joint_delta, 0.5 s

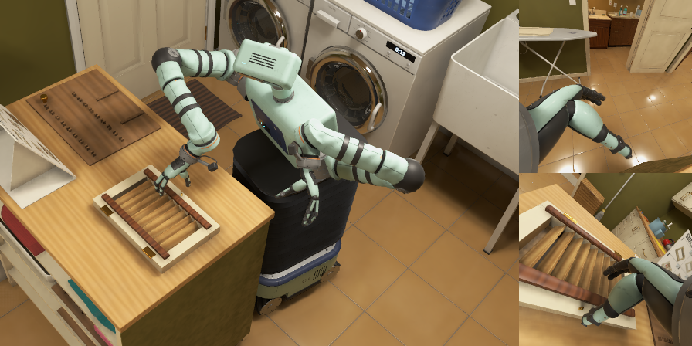R joints 133 34 -91 101 -134 100 -104, 536 52 78, 0 0 -100, 99 -16 0, 74, tips 13 -5 104, 20 82 106, 5 82 105. L joints 91 132 -26 140 -129 134 -66, 371 399 255, 72 2 -69, 26 -93 25, 81, tips 13 10 103, 18 -89 104, 3 -89 105. Torso joints 100. Base. Camera 1101 1128 1505, -43 -52 -74, -83 55 10

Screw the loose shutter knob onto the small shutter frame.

R480669480575489507477476t500513500i500489500m500488500 L502501496501500498501500 B500500500
